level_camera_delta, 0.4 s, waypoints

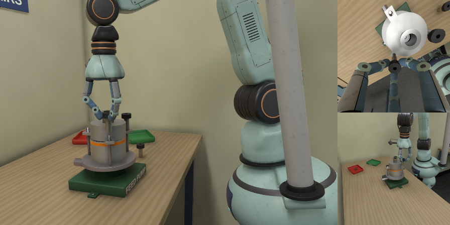R -157 141 655, 1 100 0, 98 -1 18, 22, tips 0 -18 146, 18 10 146, -16 10 146. Base. Camera 356, 0 20 98, 100 0 0

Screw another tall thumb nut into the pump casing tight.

R500516500500500500485t500516492i480488488m521490489 B500500500
